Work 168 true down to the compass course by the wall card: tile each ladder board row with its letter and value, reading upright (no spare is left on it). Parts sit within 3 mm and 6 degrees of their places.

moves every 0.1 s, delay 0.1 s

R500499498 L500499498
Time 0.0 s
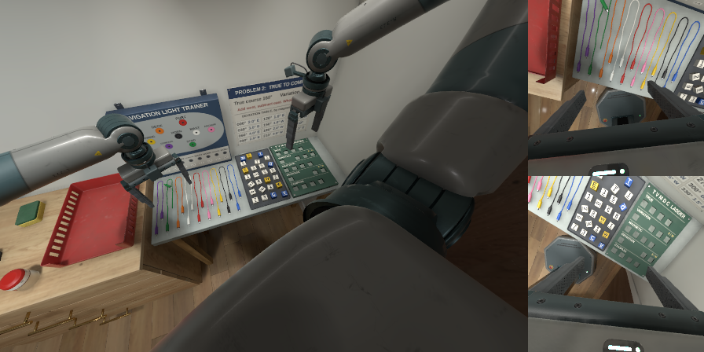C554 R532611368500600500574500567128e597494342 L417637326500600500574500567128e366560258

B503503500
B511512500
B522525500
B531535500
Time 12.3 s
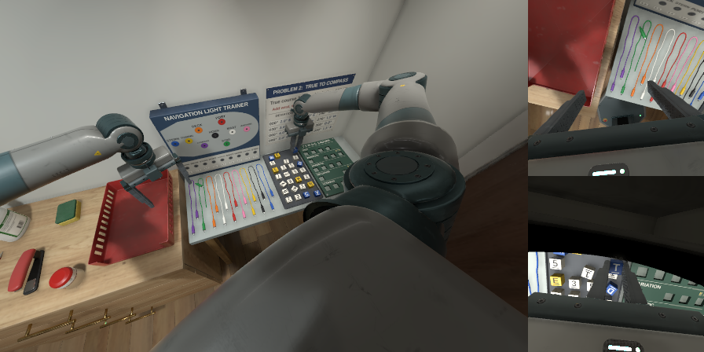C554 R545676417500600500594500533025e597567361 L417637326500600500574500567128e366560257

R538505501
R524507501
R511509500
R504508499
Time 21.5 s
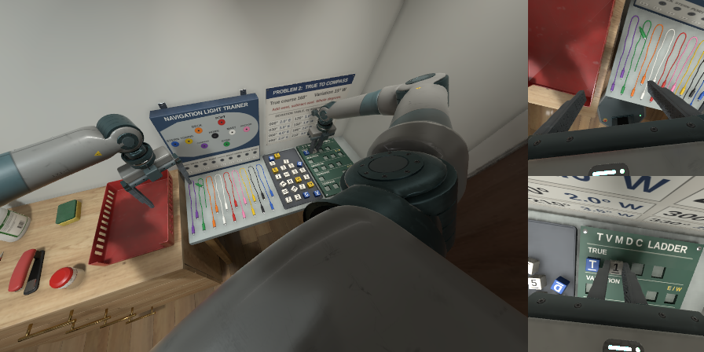C554 R568685422498600506595500531025e603567357 L416637326500600500574500567128e366560257

R499499499500500501508
hold
R500499499
R500497498
R500491498
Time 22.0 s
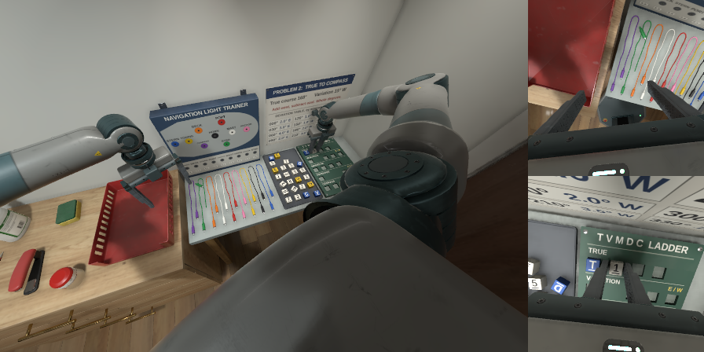C554 R568685422497600506595501531033e603567357 L416637326500600500574500567128e366560257

R499483497
R496480493
R491481484500499499500
R480487469
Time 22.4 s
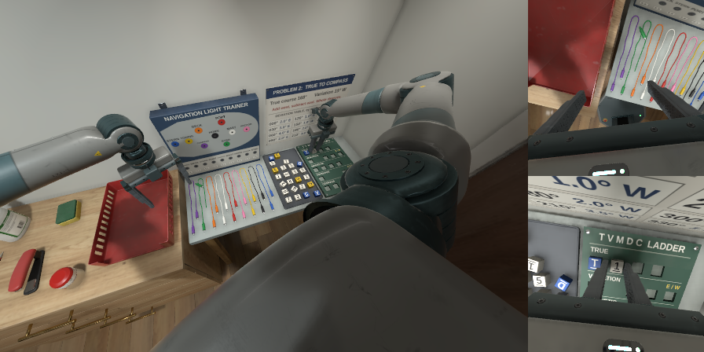C554 R568681421497600506595501531033e606564356 L416637326500600500574500567128e366560257

R470491455499498499500
R463495445498498500500
R460497440498497500500
R459498438498498500500
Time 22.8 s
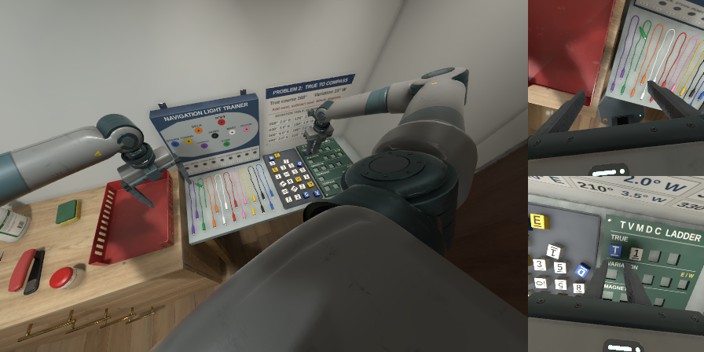C554 R558678407498600505594500533033e609561353 L416637326500600500574500567128e366560257

R459499437498498500500
R458499437498498500500
R458499437498497500500
R458499437498497500500e486511510
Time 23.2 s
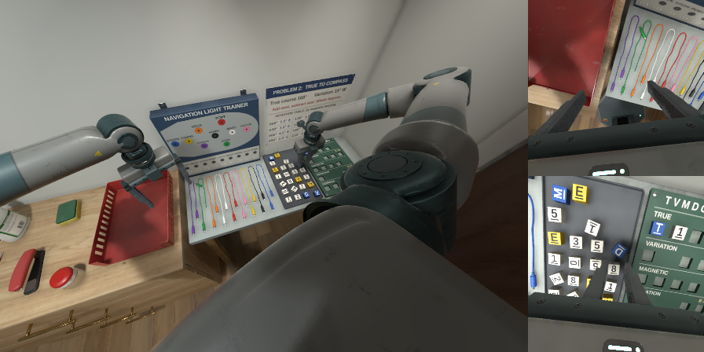C554 R544678386499600504594500535033e608563354 L416637326500600500574500567128e366560258

R459499438498497499500e483511513
R459499439498497499500
R462499443498498499500
R469501453498498500500
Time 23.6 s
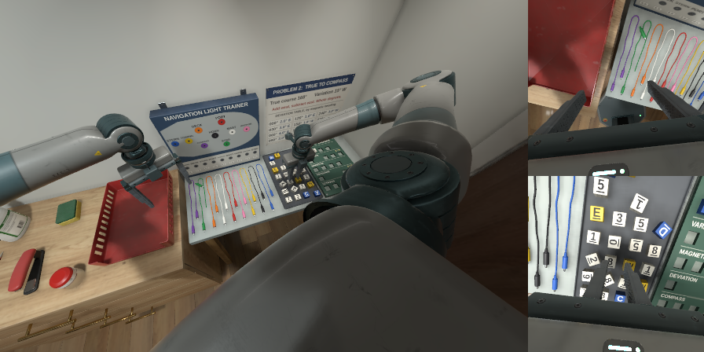C554 R530678366500600502592500538033e602567358 L417637326500600500574500567128e366560258

R478502467
R488501481
R495500491
hold
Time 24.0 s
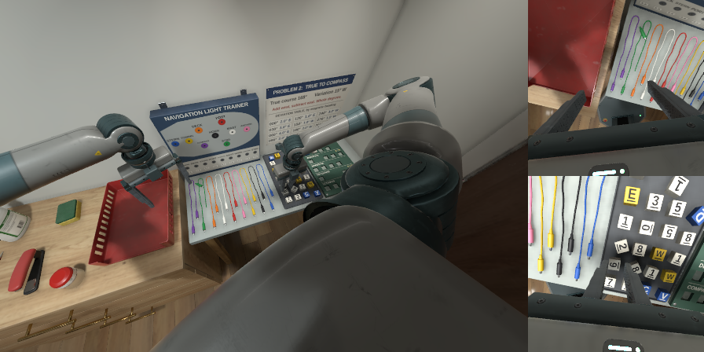C554 R523679356500600501592500540033e598570360 L417637326500600500574500567128e367560258

hold
hold
R500507499
R501514499499500500500
R501519499
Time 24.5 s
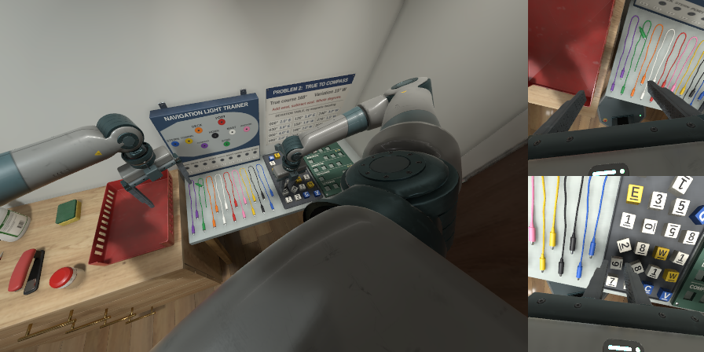C554 R523680356499600501592500540033e597571361 L417637326500600500574500567128e366560258

R501517498
R500511499
R500505498501500500467
hold
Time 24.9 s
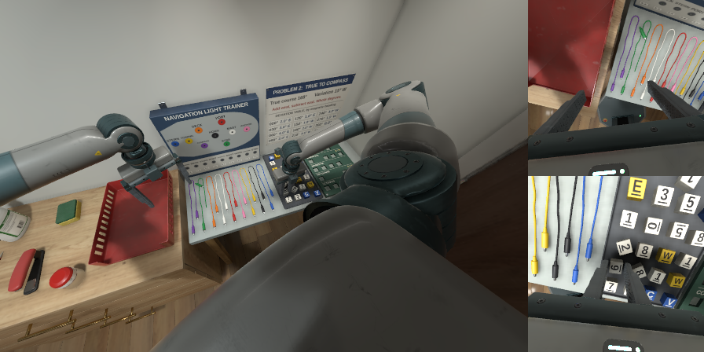C554 R523686356500600499592501540033e596574361 L417637326500600500574500567128e366560258

hold
hold
R500498499
R500490499
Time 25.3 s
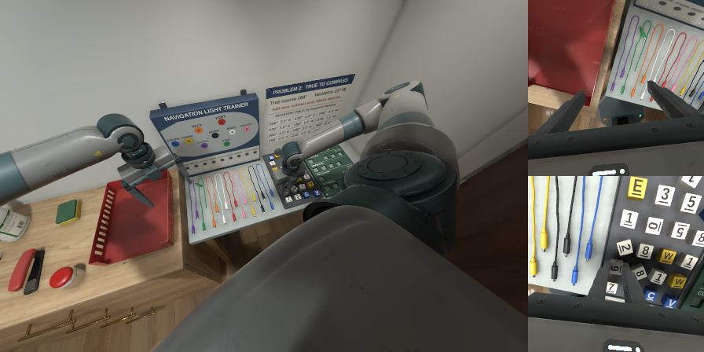C554 R523686356500600500592500540025e596574361 L417637326500600500574500567128e366560258

R501481500
R504475504500504500500
R510476511500509500500
R521481525500518500500
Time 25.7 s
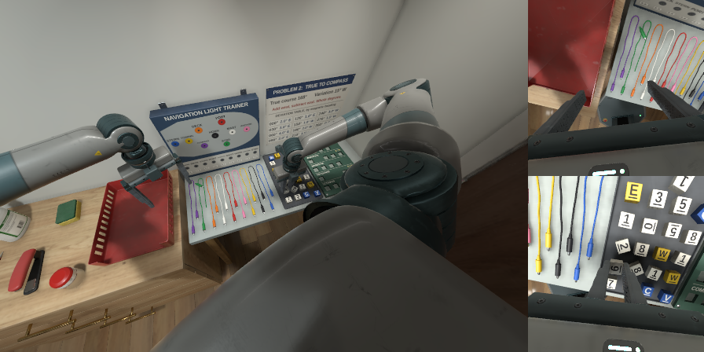C554 R525679357500600500593500536025e599570360 L417637326500600500574500567128e366560258

R532488538500527500500
R540493548500534500500
R544497553500537500500
R545498554500538500500
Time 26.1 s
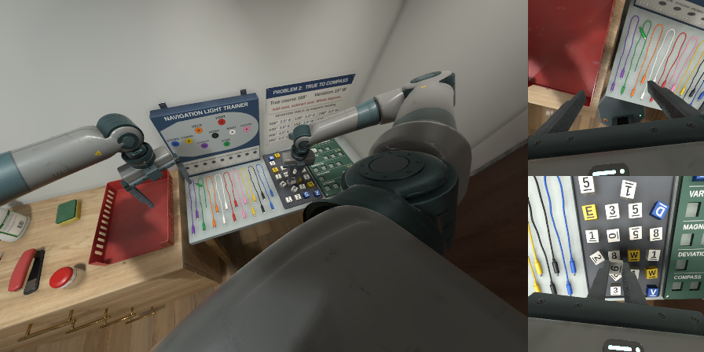C554 R536677372500600500600500502025e607563355 L417637326500600500574500567128e366560258

R545498555500538500500
R544498555501538499500
R544498555501538499500
R544499554501538499500
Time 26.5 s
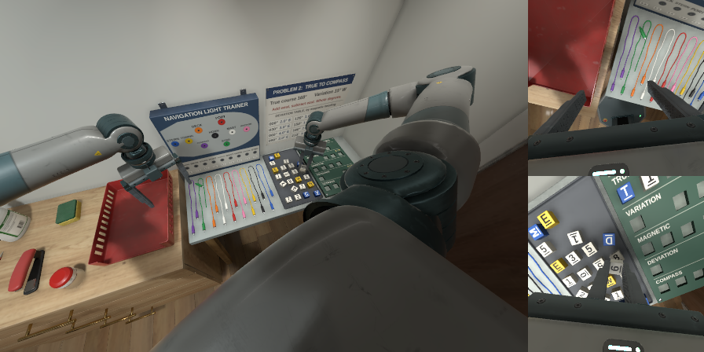C554 R551677390500600499591500459025e610560353 L416637326500600500574500567128e366560258

R545499554501538500500
R545499554501538500500
R545498554501537500500
R544499553501537499500
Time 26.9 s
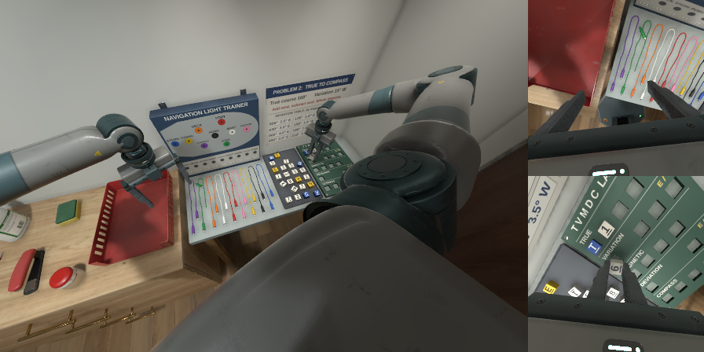C554 R566677409499600499565500424025e609561353 L416637326500600500574500567128e366560258

R541500550501535499500e483512513
R533503540501528499500e481511514
R523506528501520500500
R513508514
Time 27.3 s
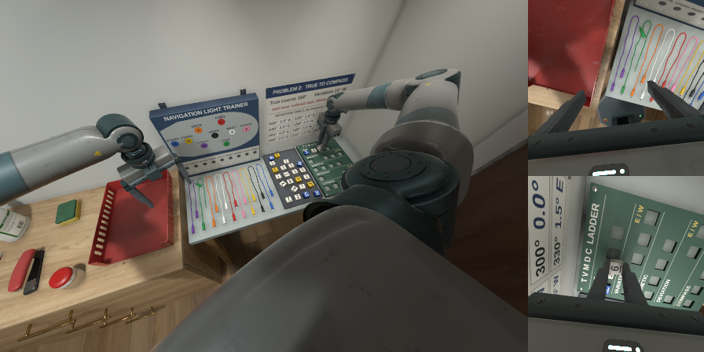C554 R578678424500600499534499406025e604564356 L416637326500600500574500567128e366560257

R505509505
R502506500501501499500
hold
hold
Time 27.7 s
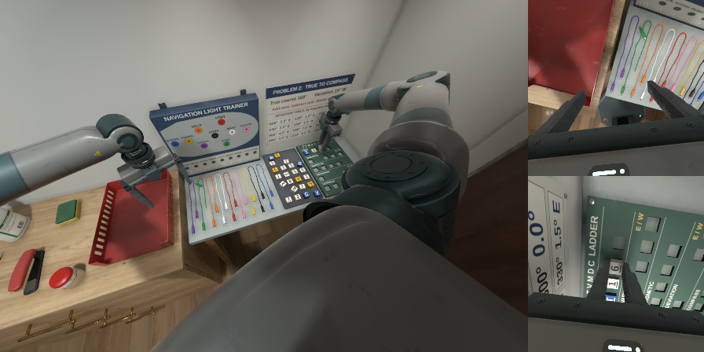C554 R580681425500600500531500405025e603566358 L416637326500600500574500567128e366560257

hold
R499501498
R499503498
R499505498
R500507499
